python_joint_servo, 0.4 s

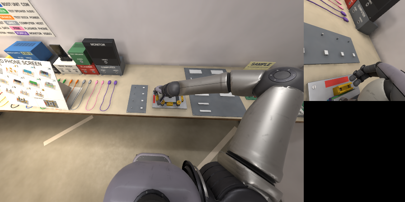R joints 118 34 43 115 58 29 -112, 487 -26 62, 0 0 -100, 83 55 0, 34, tips 14 20 104, 20 66 105, 6 66 105, -9 34 55. Torso joints 763. Base. Head 2 58. Camera 120 2 597, 53 2 -85, 4 -100 0
arm.servo_j([2.061, 0.591, 0.746, 2.003, 1.005, 0.508, -1.954])
arm.gripper.move(0.034)
arm.move_thumb(0.014, 0.020, 0.104)
arm.move_index(0.020, 0.066, 0.105)
arm.move_middle(0.006, 0.066, 0.105)
arm.move_ring(-0.009, 0.034, 0.055)
torso.move(0.763)
base.move(0.000, 0.000, 0.000)
head.move(0.043, 1.010)

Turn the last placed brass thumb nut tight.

arm.servo_j([2.094, 0.652, 0.700, 2.035, 0.996, 0.481, -1.987])
arm.gripper.move(0.042)
arm.move_thumb(0.012, 0.011, 0.105)
arm.move_index(0.020, 0.067, 0.105)
